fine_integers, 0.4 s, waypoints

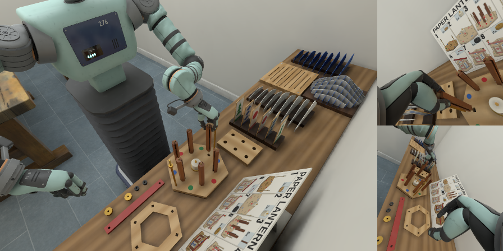R 460 -319 290, 0 0 -100, 64 77 0, 16, tips 13 20 104, 13 60 105, 5 36 62. L 503 100 195, 0 2 -100, -88 -47 -1, 6, tips 13 -26 105, 13 -52 106, 5 -37 54. Base. Camera 785 -234 689, -51 44 -74, 70 71 -7
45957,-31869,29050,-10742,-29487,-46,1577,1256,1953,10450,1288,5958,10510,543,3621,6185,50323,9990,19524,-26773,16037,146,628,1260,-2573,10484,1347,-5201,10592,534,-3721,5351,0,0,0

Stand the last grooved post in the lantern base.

45958,-31823,29064,-10741,-29488,-45,1579,1253,1882,10451,1284,5964,10555,540,3639,6194,50286,10100,17556,-27018,15586,178,0,1358,-3483,10175,1435,-4262,10318,529,-3722,5340,1,-1,-1
